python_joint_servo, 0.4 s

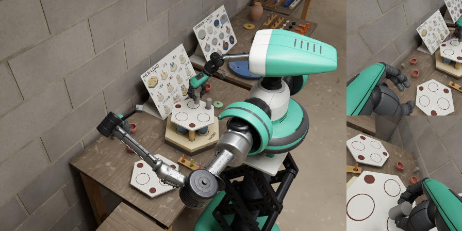R joints 46 62 -51 125 73 -61 -2, 403 -127 250, 1 0 -100, 56 83 0, 21, tips 15 27 124, 24 63 126, 6 63 125, -11 43 56, -22 42 51. L joints 82 96 -60 96 125 -84 -18, 375 416 458, -18 -29 -94, -86 50 1, 26, tips 15 -26 124, 24 -67 125, 6 -68 125, -10 -40 66, -21 -39 60. Torso joints 343. Base. Camera -230 993 1322, 42 -60 -68, -82 -57 -1
right.servo_j([0.804, 1.090, -0.886, 2.182, 1.272, -1.067, -0.033])
right.gripper.move(0.021)
right.move_thumb(0.015, 0.027, 0.124)
right.move_index(0.024, 0.063, 0.126)
right.move_middle(0.006, 0.063, 0.125)
right.move_ring(-0.011, 0.043, 0.056)
right.move_little(-0.022, 0.042, 0.051)
left.servo_j([1.438, 1.674, -1.042, 1.678, 2.189, -1.472, -0.311])
left.gripper.move(0.026)
left.move_thumb(0.015, -0.026, 0.124)
left.move_index(0.024, -0.067, 0.125)
left.move_middle(0.006, -0.068, 0.125)
left.move_ring(-0.010, -0.040, 0.066)
left.move_little(-0.021, -0.039, 0.060)
torso.move(0.343)
base.move(0.000, 0.000, 0.000)

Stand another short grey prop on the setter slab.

right.servo_j([0.837, 0.811, -1.015, 2.240, 1.019, -1.192, 0.184])
right.gripper.move(0.006)
right.move_thumb(0.017, 0.042, 0.120)
right.move_index(0.023, 0.054, 0.123)
right.move_middle(0.006, 0.058, 0.123)
right.move_ring(-0.011, 0.044, 0.055)
right.move_little(-0.021, 0.042, 0.051)
left.servo_j([1.438, 1.675, -1.042, 1.679, 2.190, -1.471, -0.311])
left.move_index(0.024, -0.068, 0.125)
left.move_ring(-0.010, -0.041, 0.065)
left.move_little(-0.022, -0.039, 0.060)
